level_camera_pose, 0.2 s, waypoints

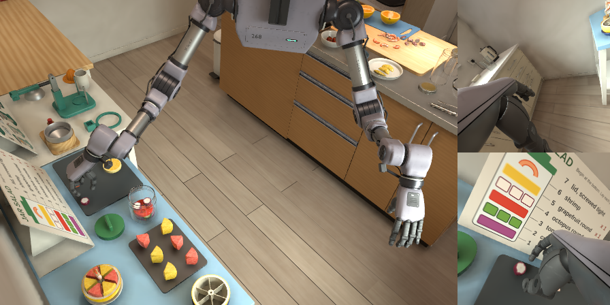R -460 1082 870, 0 100 -1, -90 0 -44, 20, tips 15 22 124, 23 71 126, 5 43 74, -11 41 66, -27 37 59. L 533 969 670, 0 100 0, 15 0 99, 96, tips 15 12 123, 26 -105 124, 5 -106 125, -16 -106 122, -40 -102 103. Base. Camera 1144, 3 71 70, 100 -4 0
R385770468500600499410500456020t500500500i500500500m500500500r500500500l500500500 L633742418500600500515500599096t500500500i500500500m500500500r500500500l500500500 B500500500

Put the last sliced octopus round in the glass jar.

R384771468500600499410499457021
